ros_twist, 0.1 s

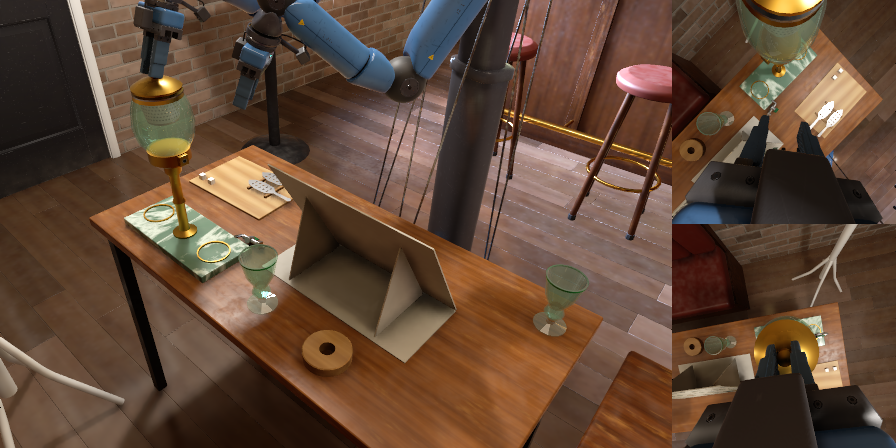R 740 -42 1178, 36 14 -92, 35 -94 0, 21. L 575 35 1119, 30 -21 -93, -58 -82 0, 42. Base. Camera 888 1044 1551, -38 -71 -59, -89 46 2

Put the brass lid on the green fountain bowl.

right_twist: {linear: {x: 0.001, y: 0.005, z: -0.016}, angular: {x: 0.00, y: 0.00, z: 0.00}}
right_gripper: {position: 0.011}
left_twist: {linear: {x: 0.000, y: 0.000, z: 0.000}, angular: {x: 0.00, y: 0.00, z: 0.00}}
left_gripper: {position: 0.042}
cmd_vel: {linear: {x: 0.000, y: 0.000}, angular: {z: 0.00}}
